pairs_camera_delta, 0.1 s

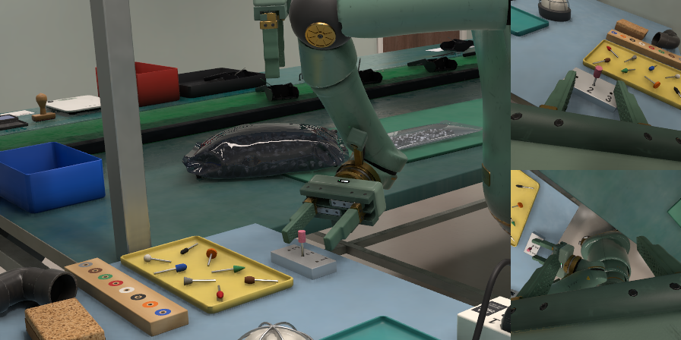R 31 -163 1316, 6 97 25, 10 -26 96, 110. L 75 90 1153, -53 50 -69, -82 -10 56, 55. Camera 418, -6 -97 -25

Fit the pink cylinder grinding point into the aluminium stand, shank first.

R: position x=+0 y=+0 z=+0 rotation rx=+0.0 ry=+0.0 rz=+0.1 | L: position x=+14 y=-26 z=+15 rotation rx=+0.0 ry=-0.1 rz=+0.0
